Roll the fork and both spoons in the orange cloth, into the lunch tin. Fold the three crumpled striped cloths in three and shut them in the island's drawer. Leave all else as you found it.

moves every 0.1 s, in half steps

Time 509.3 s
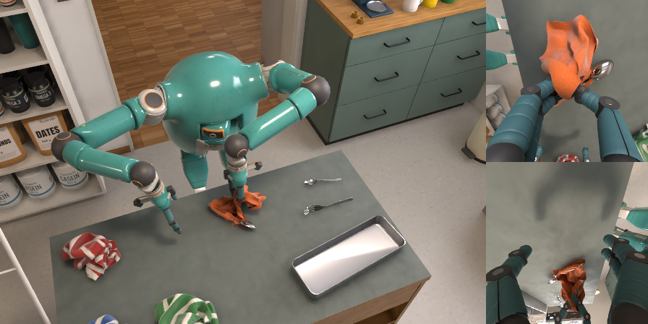C550 R439792442524597509471499596110t500436646i512563647m488562647e358745472 L489788460499600501532501405000t500508644i512498645m488497646e548715503

L496486499
L494486499
L494488499
hold
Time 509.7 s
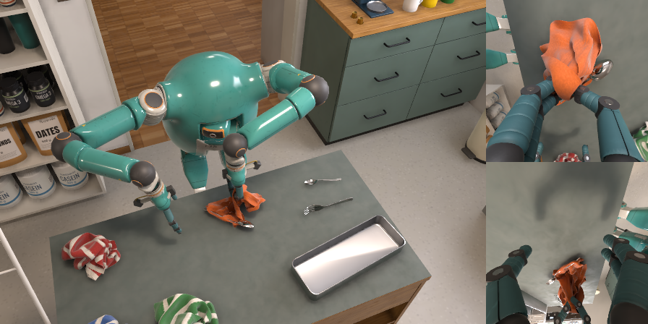C550 R439792442524597509471499596110t500436646i512563647m488562647e358745472 L488787459499600501532501405000t500508644i512498645m488498646e547715503

hold
hold
hold
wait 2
L500490500
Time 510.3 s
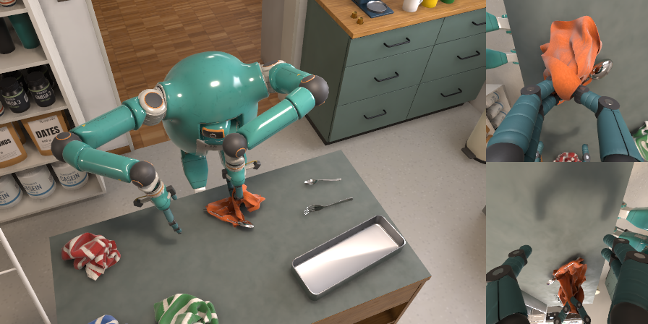C550 R439792442524597509471499596110t500436646i512563647m488562647e358745472 L488787459499600501532501405000t500508644i512498645m488498646e547715503

L500486500
L498484500
L498484502
L498482502
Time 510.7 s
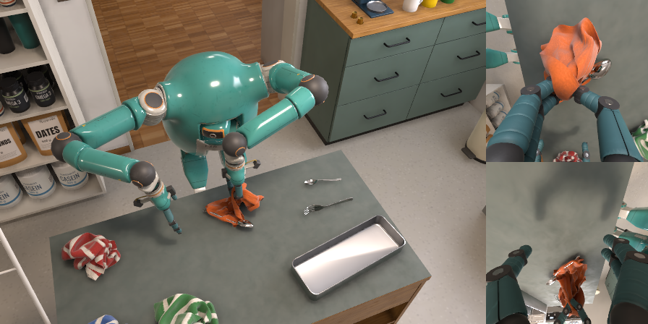C550 R439792442524597509471499596110t500436646i512563647m488562647e358745472 L487786459499600501532501405000t500508644i512498645m488499646e547715503

L500480500
L500482500
hold
hold
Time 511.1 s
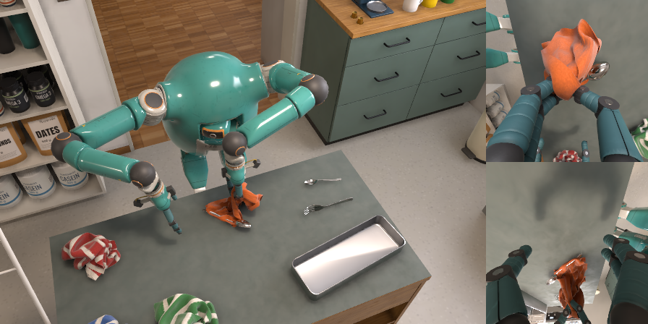C550 R439792442524597509471499596110t500436646i512563647m488562647e358745472 L487785459499600501532501405000t500508644i512498646m488498646e547714503

hold
hold
L500486502
hold
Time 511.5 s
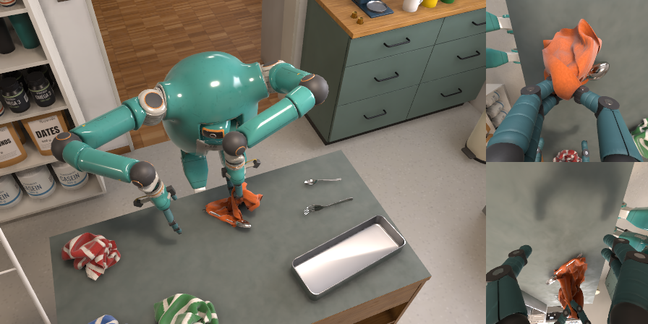C550 R439792442524597509471499596110t500436646i512563647m488562647e358745472 L487785459499600501532501405000t500508644i512498646m488499646e547714503

L500484502
L500484502m500524485
L500480502
L499478504
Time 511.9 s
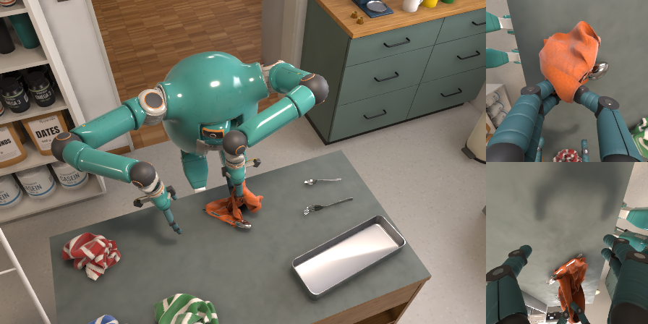C550 R439792442524597509471499596110t500436646i512563647m488562647e358745472 L487784459499600501532501405000t500508644i512498646m488499646e547714503

L499476504
L500474502i500524486
Lt500471480
L498478502i500524485
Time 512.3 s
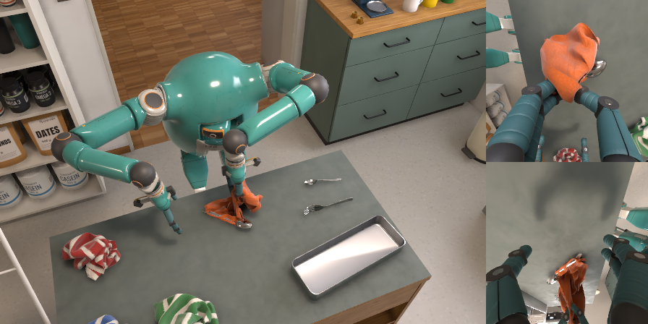C550 R439792442524597509471499596110t500436646i512563647m488562647e358745472 L488783459499600501532501405000t500508644i512498646m488499646e547714503

Lm500525484
hold
hold
hold
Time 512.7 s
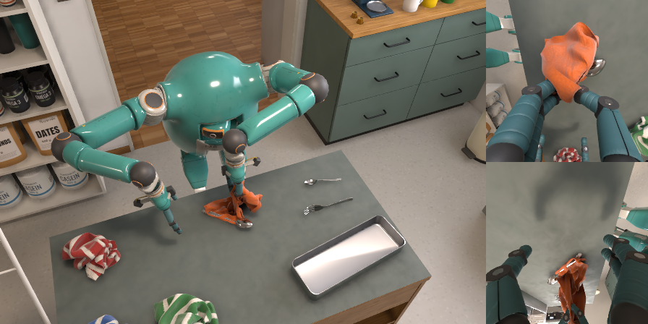C550 R439792442524597509471499596110t500436646i512563647m488562647e358745472 L487783459499600501532501405000t500508644i512498646m488499646e547713503

hold
L501480504
L501478504
L500476502
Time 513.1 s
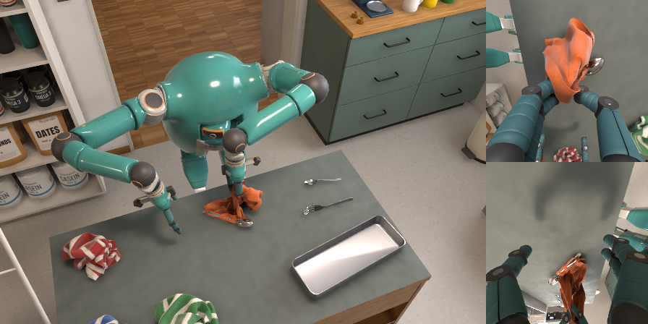C550 R439792442524597509471499596110t500436646i512563647m488562647e358745472 L487782459499600501532501405000t500508644i512498647m488499646e547713504

L498474502
L499472504
L501476504t500471480
L500478502
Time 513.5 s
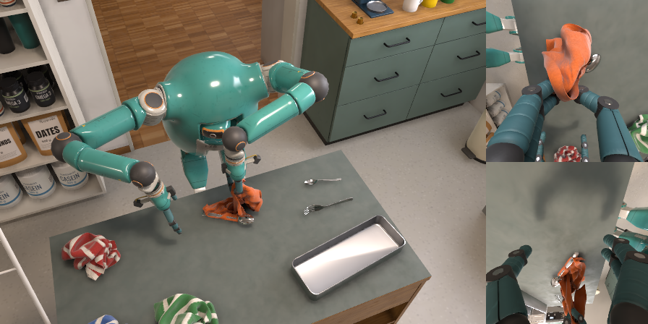C550 R439792442524597509471499596110t500436646i512563647m488562647e358745472 L488780459499600501532501405000t500507644i512498646m488498647e547713504

hold
hold
hold
hold
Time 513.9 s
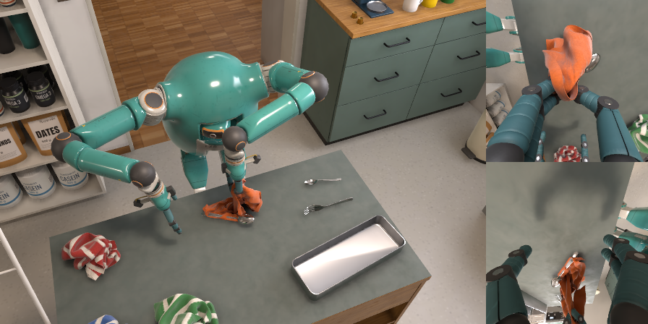C550 R439792442524597509471499596110t500436646i512563647m488562647e358745472 L487780459499600501532501405000t500507644i512498646m488498647e547712504

hold
hold
L498478502
L498476502
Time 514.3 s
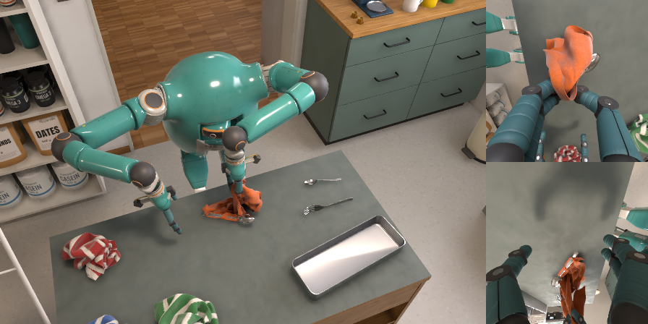C550 R439792442524597509471499596110t500436646i512563647m488562647e358745472 L487780459499600501532501405000t500507644i512498646m488498647e547712504

L499458504
L499458504i500525484
L498464502
L498468502m500528482
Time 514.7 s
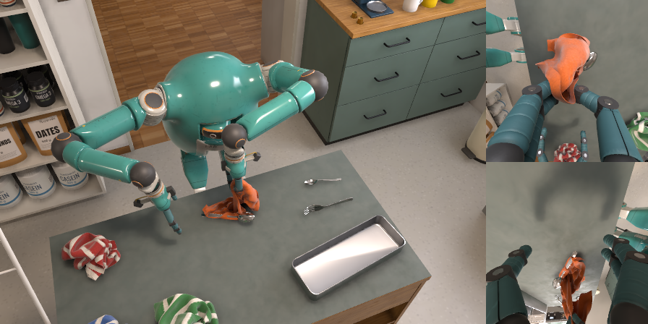C550 R439792442524597509471499596110t500436646i512563647m488562647e358745472 L487777459499600501533501405000t500507644i512498646m488496648e547711504

hold
hold
Lt500471480
L498478502
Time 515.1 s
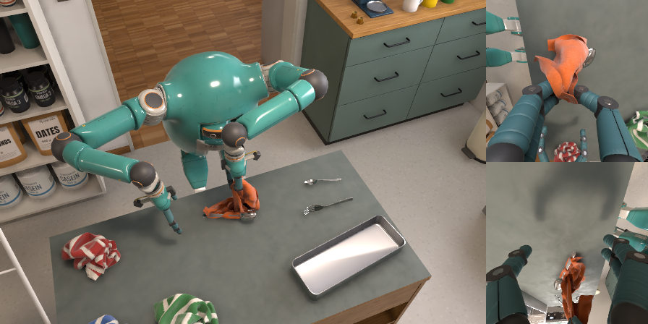C550 R439792442524597509471499596110t500436646i512563647m488562647e358745472 L487776459499600501533501405000t500507644i512499646m488497648e546711505

hold
hold
hold
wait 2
L499474504
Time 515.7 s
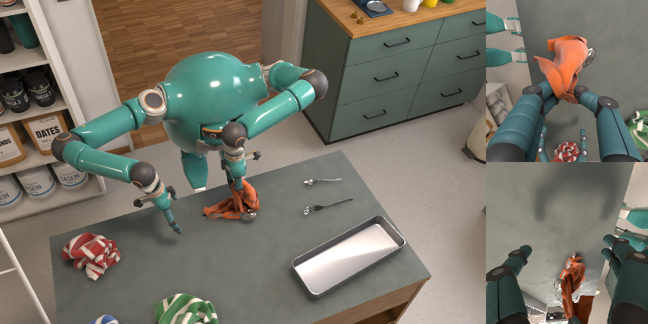C550 R439792442524597509471499596110t500436646i512563647m488562647e358745472 L487776459499600501532501405000t500507644i512499646m488497648e546711505

L499470504
L498468502
L498466502
L497464505t500470480
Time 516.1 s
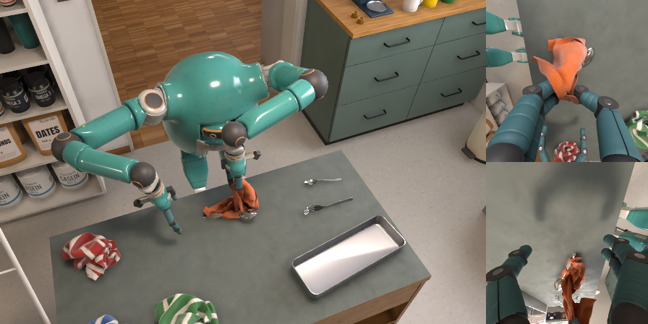C550 R439792442524597509471499596110t500436646i512563647m488562647e358745472 L487775459499600502533502405000t500507644i512499646m488497648e546711505

L497464505
hold
hold
Lt500469479
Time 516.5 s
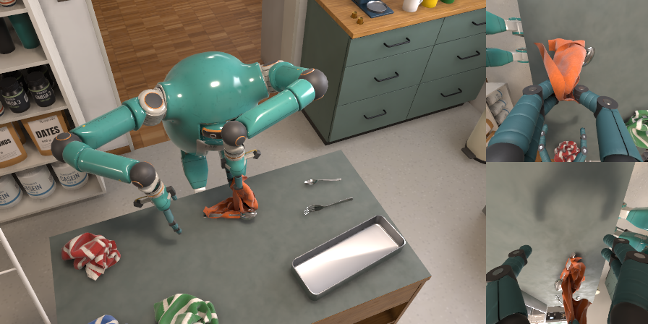C550 R439792442524597509471499596110t500436646i512563647m488562647e358745472 L487774459499600502533502405000t500507645i512499646m488497648e546711505

hold
hold
Li500524484m500529481
hold
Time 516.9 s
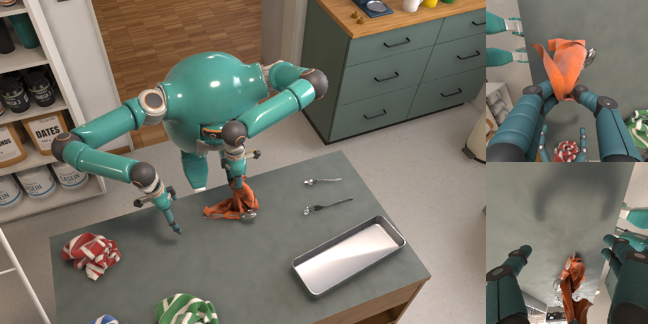C550 R439792442524597509471499596110t500436646i512563647m488562647e358745472 L487774459499600501533502405000t500507645i512499646m488497648e546710505

hold
hold
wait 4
L496480503
L498490500496498499500
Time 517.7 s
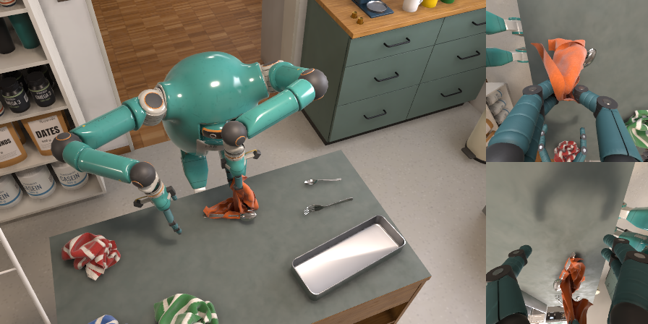C550 R439792442524597509471499596110t500436646i512563647m488562647e358745472 L487775459499600501533501406000t500507645i512499646m488497648e546711505

L498496500
L498504500i500525484
L502508500496500503500
L507512503495500507500
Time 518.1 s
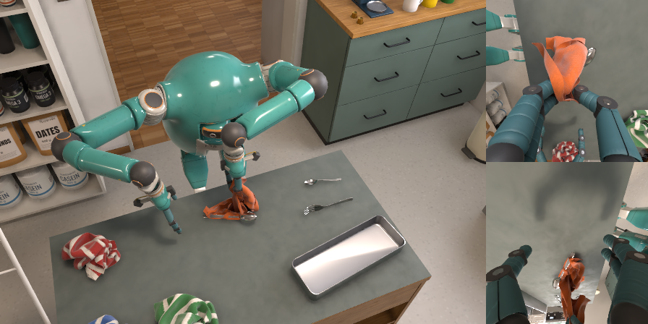C550 R439792442524597509471499596110t500436646i512563647m488562647e358745472 L487776458499600499534499406000t500507645i512499646m488497648e547711505

L518514509495500515500
L531516512492500524500
L544516518491500526500
L551516521491502526500e592526545
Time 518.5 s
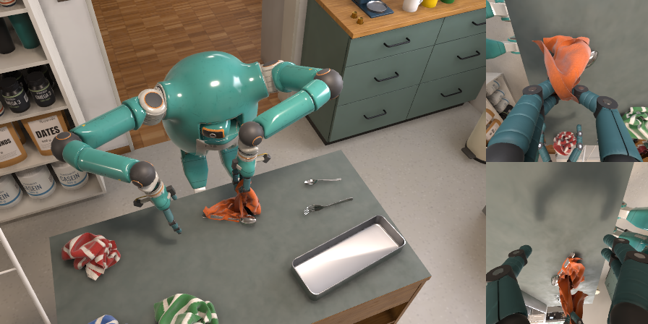C550 R439792443524597509471499596110t500436646i512563647m488562647e358745472 L493780460484598493534499406000t500507645i512499646m488497648e561715510

L553524520491502528500e589530550
L549532519491500528500e584534553
L542530516491500528500
L535526514491500526500m500528482
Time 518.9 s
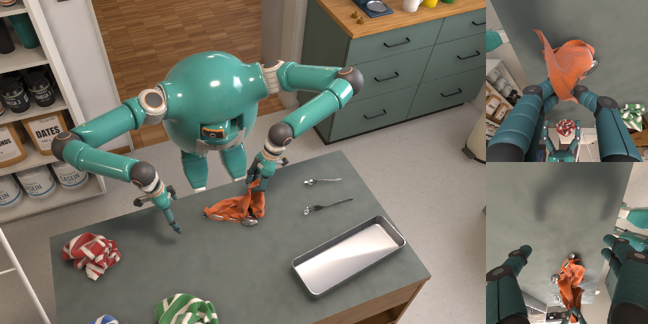C550 R439792443524597509471499596110t500436646i512563647m488562647e358745472 L503786464464592486534499406000t500507645i512499646m488497648e580722521

L533526512491500526500
L531532510491500526500
L528536509491500526500
L526538509493502526500
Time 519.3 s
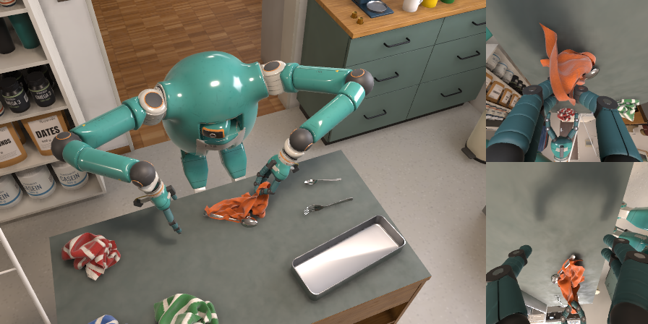C550 R439792443524597509471499596110t500436646i512563647m488562647e358745472 L509792466446582479534498406000t500507644i512499646m488497647e591732532

L526542509493502526500
L524540508490500524500
L513524504493500516500
hold
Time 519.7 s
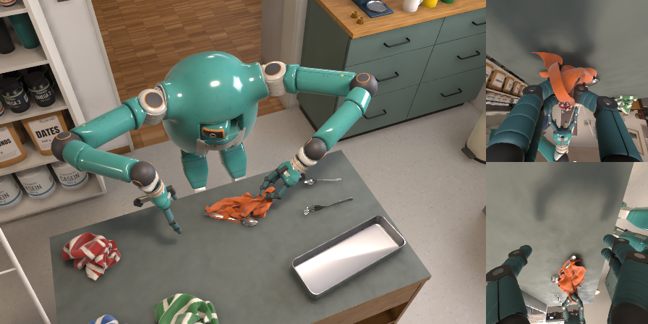C550 R439792443524597509471499596110t500436646i512563647m488562647e358745472 L514800467434571475533498406000t500507644i512499646m488497647e597741539

L500500500
hold
hold
hold
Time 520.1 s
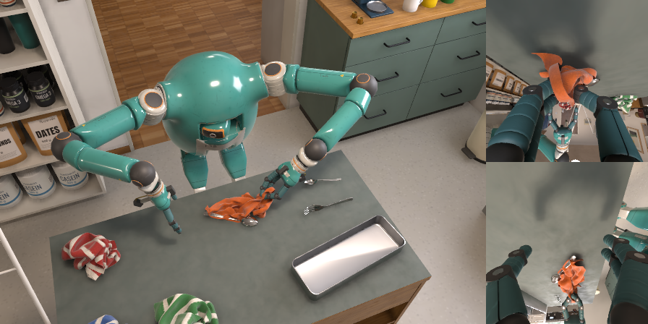C550 R439792443524597509471499596110t500436646i512563647m488562647e358745472 L514800467433570475533498406000t500507644i512499646m488497647e597741539

L502498502
L504498501
L507498503
L509498502
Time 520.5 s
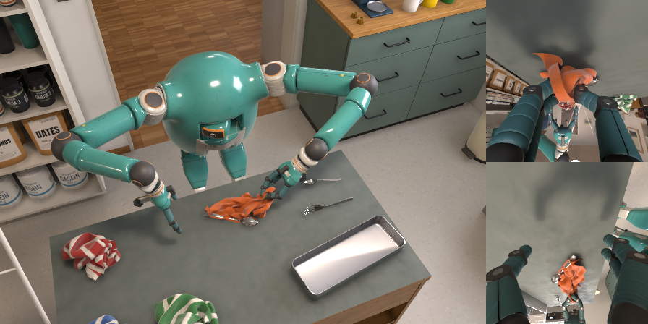C550 R439792443524597509471499596110t500436646i512563647m488562647e358745472 L514800468433571475533498406000t500507644i512499646m488497647e598741540

L507498503
L506498501
L504498501
hold
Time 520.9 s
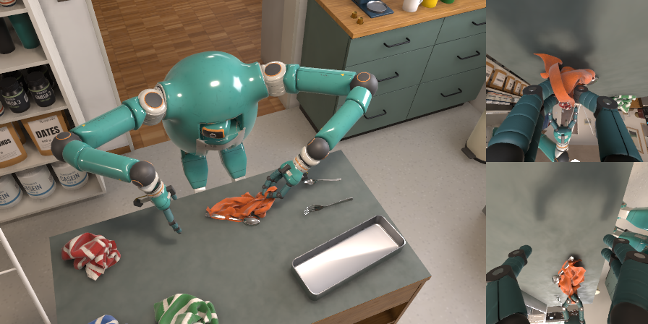C550 R439792443524597509471499596110t500436646i512563647m488562647e358745472 L515799468433571475533498406000t500507644i512499646m488497647e598741541

hold
hold
L504498501
L507498503
L507498503
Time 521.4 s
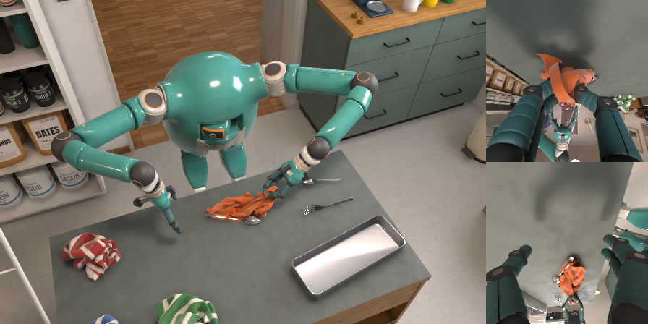C550 R439792443524597509471499596110t500436646i512563647m488562647e358745472 L516799468433571475533498406000t500507644i512499646m488497647e598741542

L507496503
L509496502
L509498502
L509498502
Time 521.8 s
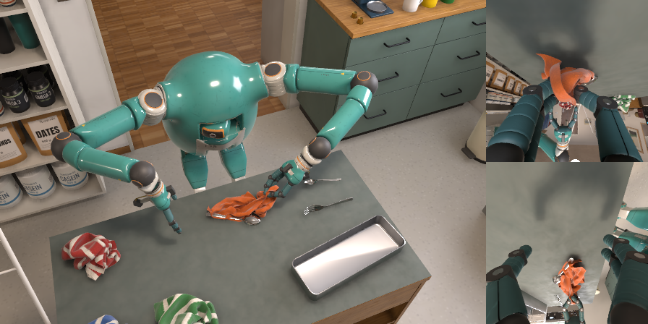C550 R438792443524597509471499596110t500436646i512563647m488562647e358745472 L517799469433570476533498406000t500507644i512499646m488497647e598741542

hold
hold
hold
hold
L509496502
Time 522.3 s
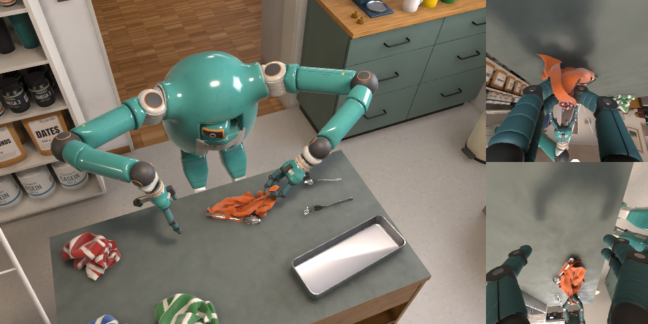C550 R438792442524597509471499596110t500436646i512563647m488562647e358745472 L517799469433570476533499406000t500507644i512499646m488497647e599741543

L511496504
L511496504
L513496504
L515494503
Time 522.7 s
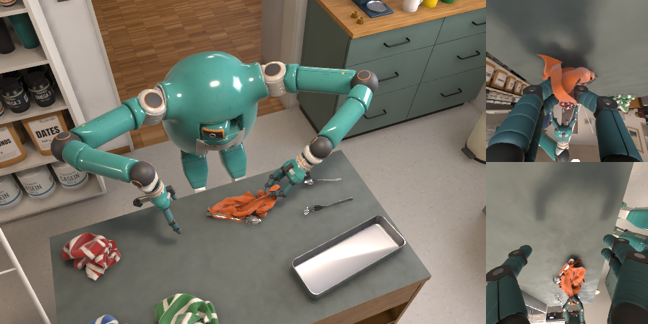C550 R438792442524597509471499596110t500436646i512563647m488562647e358745472 L518799469433570476533499406000t500507644i512499646m488497647e599741544

L515494503500498500500
hold
hold
hold
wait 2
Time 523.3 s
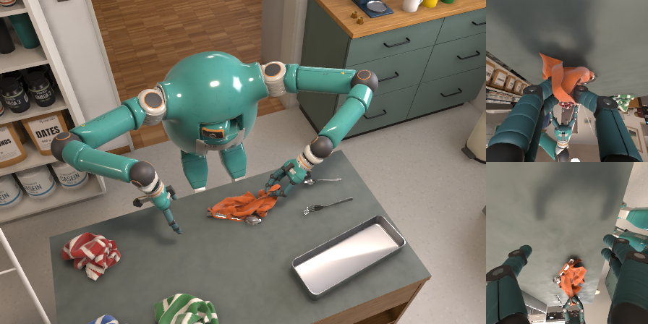C550 R438792442524597509471499596110t500436646i512563647m488562647e358745472 L518799469433570476533499406000t500507644i512499646m488497647e599741544

L517496503
L519494504
L519494504
L522494506
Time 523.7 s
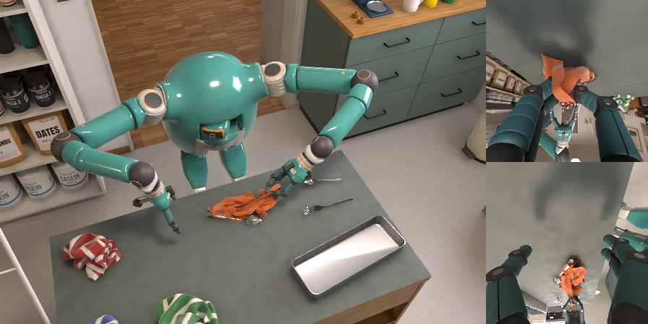C550 R438792442524597509471499596110t500436646i512563647m488562647e358745472 L519799470433570476533499406000t500507645i512499646m488497647e599742545

L524492506
L524492506
hold
hold
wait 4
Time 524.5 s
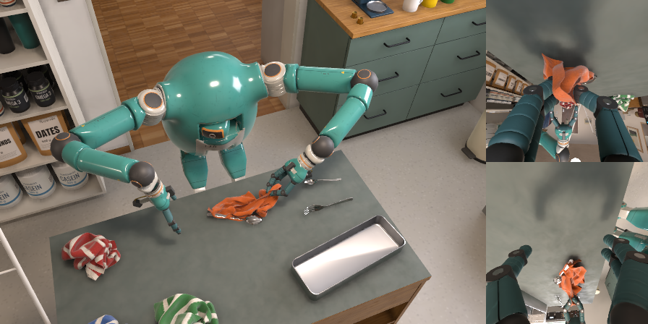C550 R438792442525597509471499596110t500436646i512563647m488562647e358745472 L519798470433570476533499405000t500507645i512499647m488497647e599742545

hold
L525492505
L528490507
L530490506
L532490506
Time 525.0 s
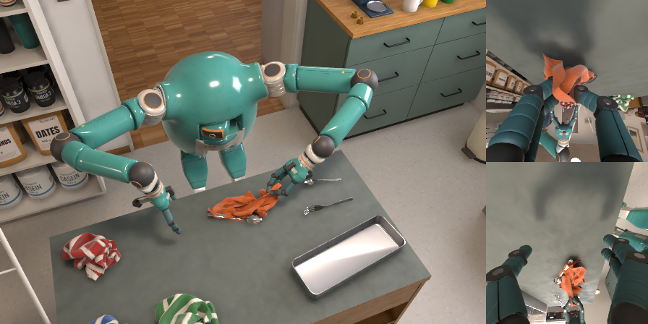C550 R438792442525597509471499596110t500436646i512563647m488562647e358745472 L519798470433570476533499405000t500507645i512499647m488497648e600742546

L534490508
hold
Lm500528482
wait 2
L532488506
L536488507
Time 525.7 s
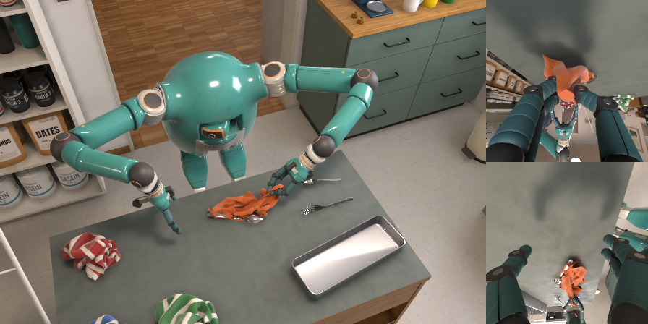C550 R438792442525597509471499596110t500436646i512563647m488562647e358745472 L520798470433570476532499405000t500507645i512499647m488497648e600742546

L538488509
L538486509
L540486508
L542486508
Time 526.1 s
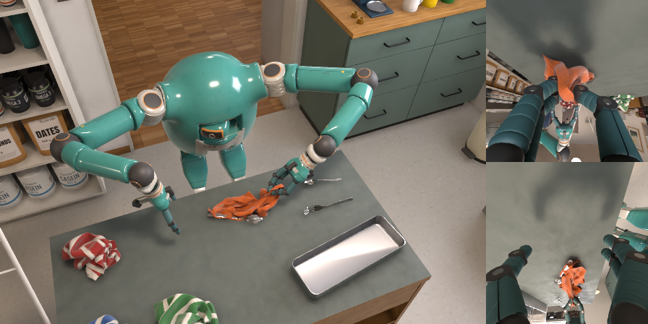C550 R438792442525597509471499596110t500436646i512563647m488562647e358745472 L521798471433570476532499405000t500507645i512499647m488497648e600742547

L543486510
hold
hold
hold
L525488503
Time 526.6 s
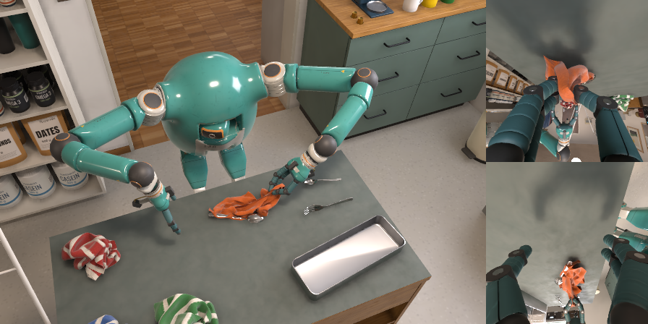C550 R438792442525597509471499596110t500436646i512563647m488562647e358745472 L521798471433570476532499405000t500507645i512499647m488497648e600742547

L514492499
L507494497
L499496496
L493498493e494488489
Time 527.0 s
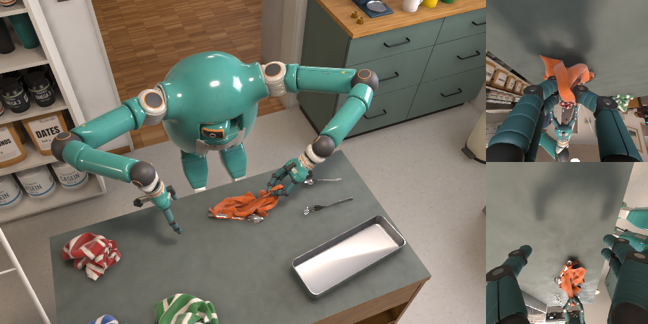C550 R439792442524597509470499596110t500436646i512563647m488562647e359745472 L519798470433570476533499406000t500507645i512499647m488497648e599742545

L486500492e493490485
L482500491
L478504492t500469479
hold
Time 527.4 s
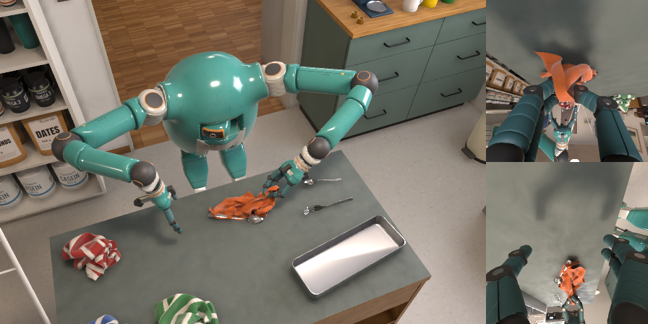C550 R439792443524597509470499596110t500436646i512563647m488562647e359746472 L515799468433570475534499406000t500507645i512499646m488497648e598741541

L494500499
hold
hold
hold
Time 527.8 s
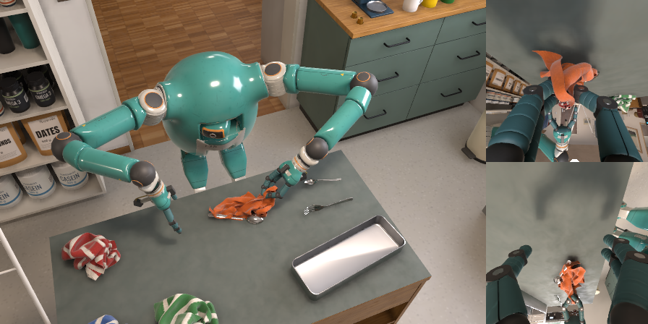C550 R439792443524597509471499596110t500436646i512563647m488562647e358746472 L514799468433570475534499406000t500507645i512499646m488497648e598741540

L489500518498500488500
L477500539496498478500
L472500544493498477500
L470502543493498475500
